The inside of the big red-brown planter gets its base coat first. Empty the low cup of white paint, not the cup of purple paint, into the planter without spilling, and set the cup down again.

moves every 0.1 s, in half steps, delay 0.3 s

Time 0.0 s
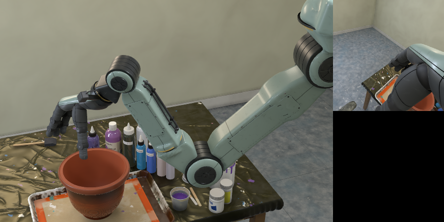C531 R441700547476595479430499572115t519487648i527625649m505626650r484626645e527717547

hold
R503502507
R509504516
R519510534497502504500
R530514552497504506500
R539518570495504505500
R547524581495504505500
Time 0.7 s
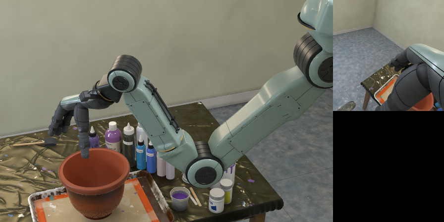C531 R442700549476595479431498572115t519487648i527625649m505626650r484626645e528718548

R550526590495506505500
R552526590495506507500
R552526588495506507500
R552526588495506505500
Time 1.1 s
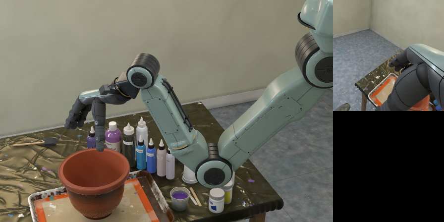C531 R451705565471593476433498574115t519487648i527625649m505626650r484626645e536726557

R552524588497506506500
R552526588497506508500
R552526588495506507500
R554524588495506505500
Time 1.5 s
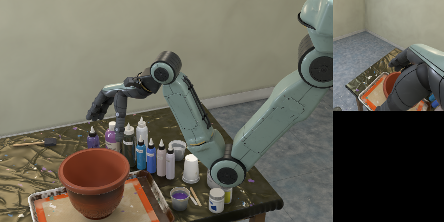C531 R462710585464590474437497577115t519487648i527625649m505626650r484626645e548733568

R554526588495506505500
R552526588497506508500
R552526586497506508500
R554526586495506505500
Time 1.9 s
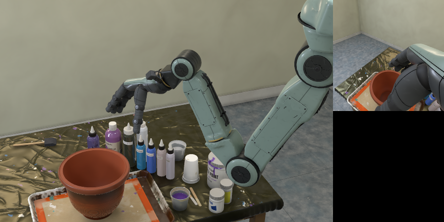C531 R474716604459587472440497580115t519487648i527625649m505626650r484626645e562739575

R554526588495506505500
R552526588497506506500
R552526588497506508500
R552528588495506507500
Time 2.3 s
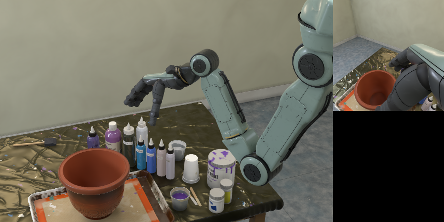C531 R485721624453583471443497582115t519487648i527625649m505626650r484626645e573742579

R552528586495508505500
R552528586497508506500
R550528588497506506500
R550528588497506506500
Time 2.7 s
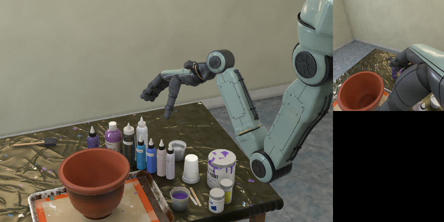C531 R497727643447579469447497584115t519487648i527625649m505626650r484626645e581743583

R552528588497506506500
R552530586495506505500
R550530586495506505500
R548530587497506506500
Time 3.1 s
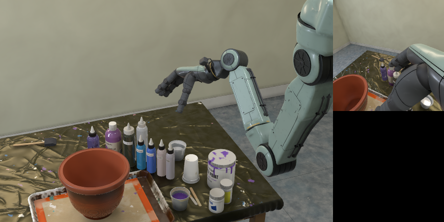C531 R508733663443576469450497587115t519487648i527625649m505626650r484626645e586742589

R548532587497506506500
R546534587497506506500
R544534589497508506500
R544536589497508506500
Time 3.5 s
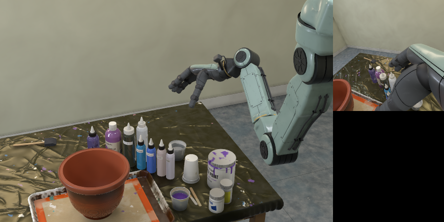C531 R519740682438572468453499588115t519487648i527625649m505626650r484626645e589739598

R538540584497506504500
R531542580499506504500
R526542575499506504500
R517542566498504502500
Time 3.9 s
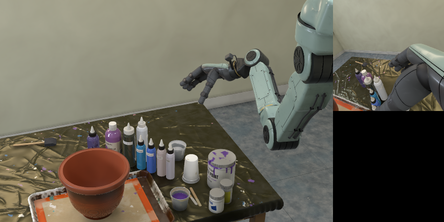C531 R529748702433567468457499590115t519487648i527625649m505626650r484626645e593733609

R511536553500504502500
R502526533500504500500
R499516516
R497506506
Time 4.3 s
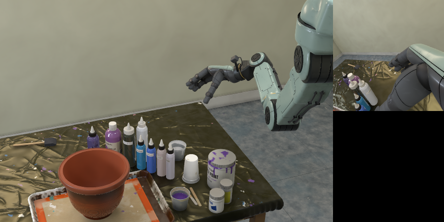C531 R534757717430564468459500591115t519487648i527625649m505626650r484626645e595725622

R498500500502502500500
hold
hold
hold
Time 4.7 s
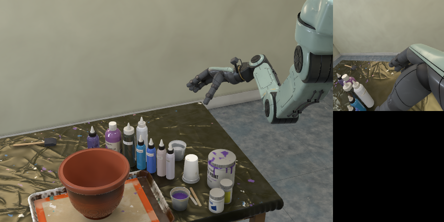C531 R534760721430564469460500592115t519487648i527625649m505626650r484626645e595721626

R498510500e500508502
R498522500e500522502
R500532500e500534500
R500540500e500538502
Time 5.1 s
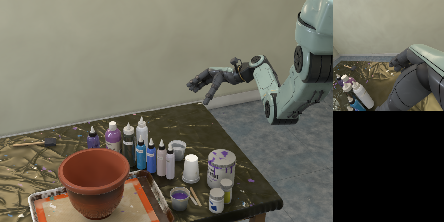C531 R534760721429564470461500592115t519487648i527625649m505626650r484626645e595721626

R500550500e500538502
R500546500e500538502
R500540500e500538500
R500538500e500538500
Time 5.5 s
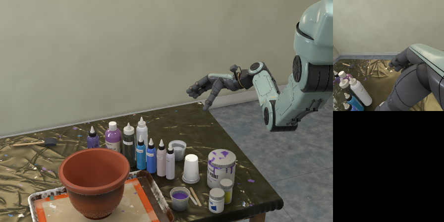C531 R534769721429564470461500592115t519487648i527625649m505626650r484626645e595728626

R500536498e500538500
R500534498e500538500
R500534500e500538500
R500538500e500538502
